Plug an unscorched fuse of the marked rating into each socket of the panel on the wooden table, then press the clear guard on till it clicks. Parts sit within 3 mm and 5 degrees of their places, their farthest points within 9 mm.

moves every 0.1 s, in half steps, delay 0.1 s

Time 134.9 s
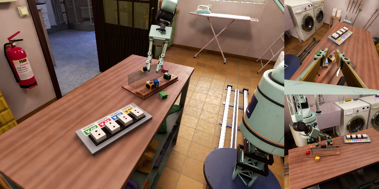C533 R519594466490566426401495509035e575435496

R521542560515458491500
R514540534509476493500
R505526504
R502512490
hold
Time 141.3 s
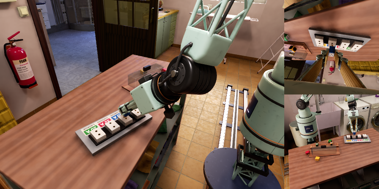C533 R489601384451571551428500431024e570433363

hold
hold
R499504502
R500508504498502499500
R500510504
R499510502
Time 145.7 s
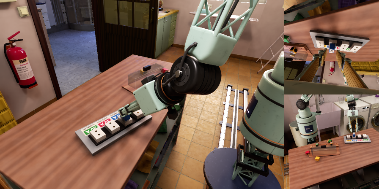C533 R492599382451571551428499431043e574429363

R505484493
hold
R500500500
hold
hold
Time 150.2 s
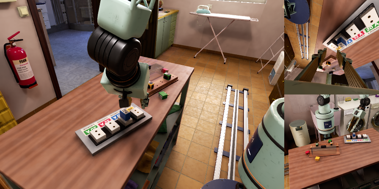C533 R501598394517582554405499531048e533420351

R548506598496552505500
R548506598496552505500
R548508598494550504500
R550512599496548505500
R553514602498544504500
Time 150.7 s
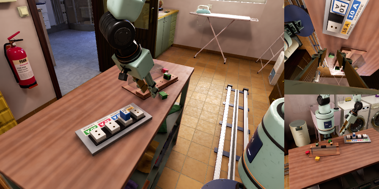C533 R514600420535586536430499571048e535421379

R554522600500538500500
R552530595499532497500
R537532563501518498500
R519526527
R506514500504498500500
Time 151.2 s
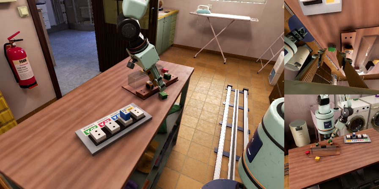C533 R525607440543587524449501586048e535426401

R501504498
hold
hold
R501512503504498495500
R504526506506498490500
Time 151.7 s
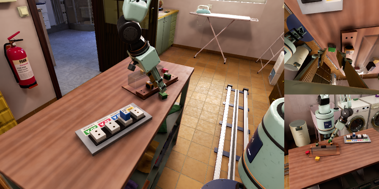C533 R525608440544586527448500586048e533428400

R509540510507498488500
R515542511506498490500
R514538508
R510532506
R511522505
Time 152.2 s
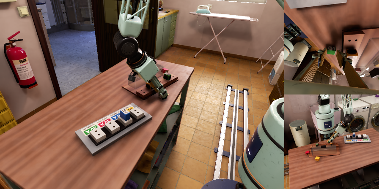C533 R528618442550581530447500585048e524438402

R505514504
R504506502
hold
hold
hold
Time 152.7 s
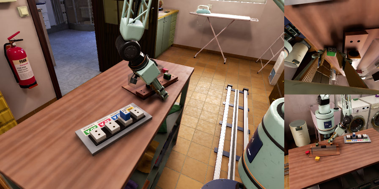C533 R529620443549582530447500585048e523439403

R498500499500500500487
hold
R500500500
hold
hold
hold
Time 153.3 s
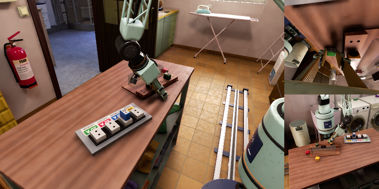C533 R529620443549582530447500585040e523439403

R500500500500500500493
R500500500500500500504
hold
hold
hold
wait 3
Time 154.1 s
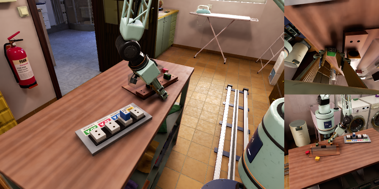C533 R529620443549582530447500585039e523439403

hold
hold
R500490500
R497476497
R480452475496498505500
R460436451490496509500
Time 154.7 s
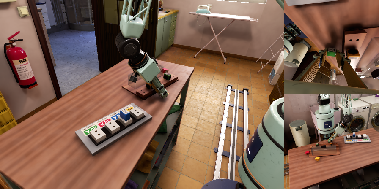C533 R528615441547583530446500584039e527435400

R449436434477500510500
R444448432461504510500
R447458435451508514500
R449464440447510519500
R454468444444510525500
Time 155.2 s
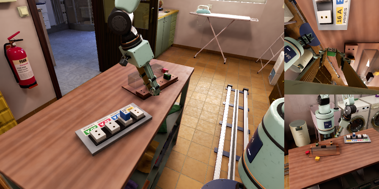C533 R514601423537593503447519583039e539422398

R454470444444510527500
R451470445446508532500
R449472445448508537500
R452472443449508540500
R451472445453510541500
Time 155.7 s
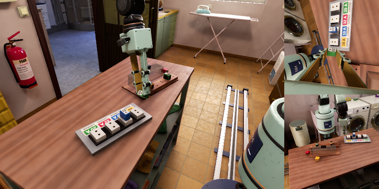C533 R501593408511591460442538572039e549418409

R449474445458510543500
R450476443464510546500
R449478445469512548500
R449480445475512546500
R449482445482512544500
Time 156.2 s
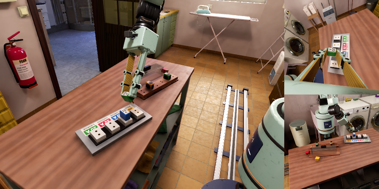C533 R488587392474573437433533567039e553419416

R450486443489512543500
R448490442498512542500
R446500441505512541500
R445520434509508536500
R443542433514504529500
